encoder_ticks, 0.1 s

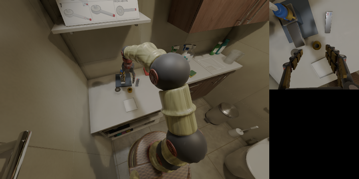R joints -10 7 30 79 1 61 -150, 626 109 157, 5 2 -100, -35 -94 -4, 78. Torso joints 112. Base. Camera 51 177 756, 60 -13 -79, -21 -98 0
1935,2126,2389,2946,2058,2740,344,78,112,0,0,2048

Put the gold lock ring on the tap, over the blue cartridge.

1934,2127,2405,2963,2054,2717,233,78,112,0,0,2048
